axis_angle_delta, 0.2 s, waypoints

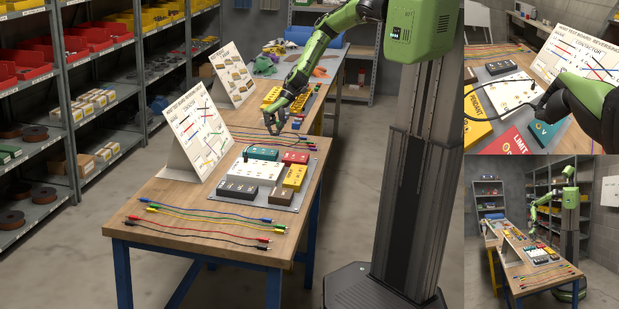R 311 -388 933, 14 26 -95, 91 -41 2, 1, tips 15 35 124, 16 57 126, 6 44 63, -10 42 56. Base. Camera 1613 1073 1676, -55 -73 -40, -80 60 1

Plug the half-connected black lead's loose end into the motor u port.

position: -2.6 -1.7 -2.0; rotation: -0.07 0.10 0.99 11.1; gripper: 0.0; thumb: 0.3 2.4 -1.0; index: 0.5 -2.4 -1.1; middle: 0.0 0.0 0.0; ring: 0.0 0.0 0.0
base: 0.0 0.0 -0.1
